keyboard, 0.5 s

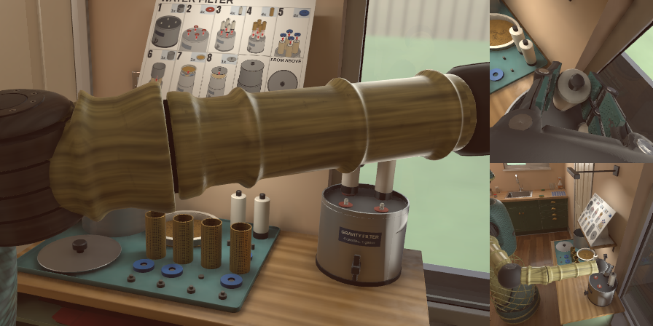R 282 356 1232, -31 67 68, 91 0 42, 42. Base. Camera 631, 1 30 96, 100 -3 0

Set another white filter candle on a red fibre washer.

> a1 r2 w1 z15
